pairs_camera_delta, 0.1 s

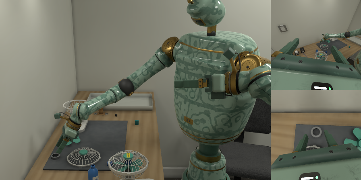R -363 275 1462, -53 84 13, -25 -30 92, 56. L 154 -19 923, -86 1 52, 51 -3 86, 110. Camera 1579, 0 -95 -31

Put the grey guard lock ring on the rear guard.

R: position x=-11 y=+20 z=+4 rotation rx=+0.2 ry=-0.1 rz=+0.3 | L: position x=+0 y=+0 z=+0 rotation rx=+0.0 ry=-0.1 rz=+0.0
